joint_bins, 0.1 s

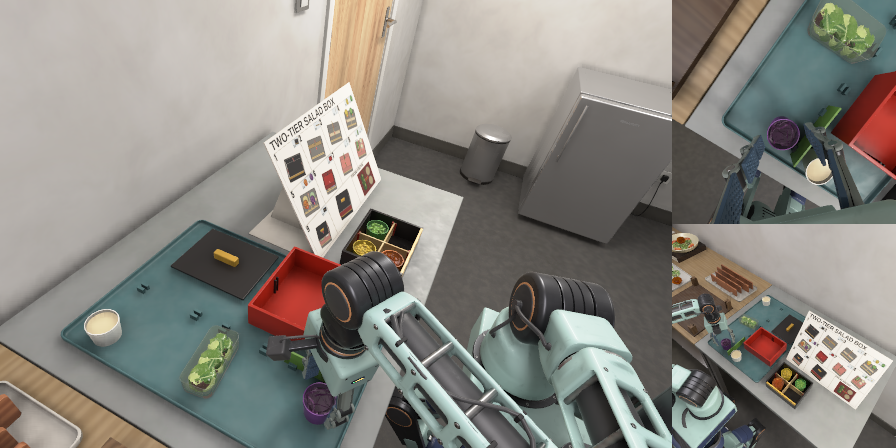R joints -106 80 -107 133 71 89 -81, 307 192 63, 8 -6 -99, 79 -61 10, 70. Torso joints 303. Base. Camera 229 491 663, 24 -73 -64, -90 -41 12

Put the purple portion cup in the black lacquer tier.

128 128 128 128 128 128 128 130 128 128 128 128
